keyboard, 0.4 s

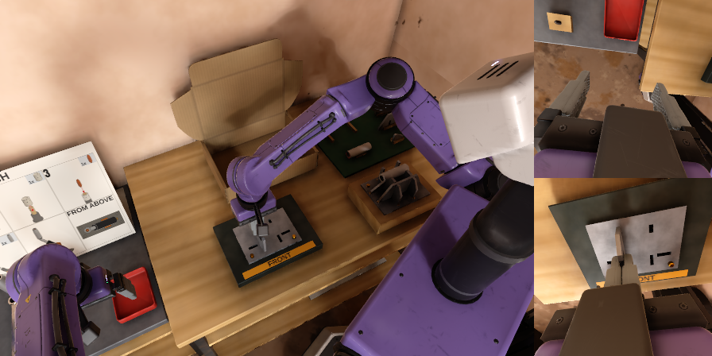R -59 777 448, 0 100 -1, 90 0 44, 5. L -350 695 238, -1 99 14, 92 -5 38, 94. Base. Camera 860, -3 79 61, 100 4 0

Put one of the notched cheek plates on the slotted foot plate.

R> f2 x5
